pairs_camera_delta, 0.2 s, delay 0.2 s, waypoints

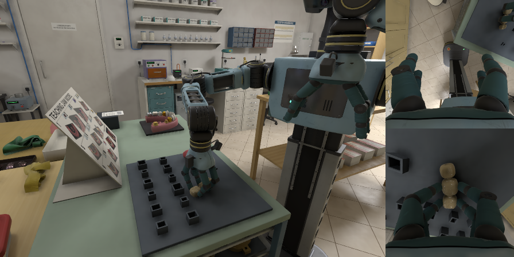R 21 178 606, 0 93 37, 70 27 -67, 23, tips 18 -19 130, 19 20 131, -19 20 131, -19 -20 131. L 276 -16 415, 0 93 37, -69 -27 67, 112, tips 19 66 131, 19 -66 131, -19 -66 131, -19 66 131. Base. Camera 418, 0 -93 -37

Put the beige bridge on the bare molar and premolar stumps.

R: position x=+0 y=-41 z=-6 grip=-14 thumb thumb_x=+0 thumb_y=+9 thumb_z=-3 index index_x=+0 index_y=-14 index_z=-5 middle middle_x=+0 middle_y=-13 middle_z=-5 ring ring_x=+0 ring_y=+12 ring_z=-5 | L: position x=+0 y=+0 z=+0 rotation rx=+0.0 ry=+0.0 rz=+0.0 | base forward=+1 left=+1 turn_left=+0.0
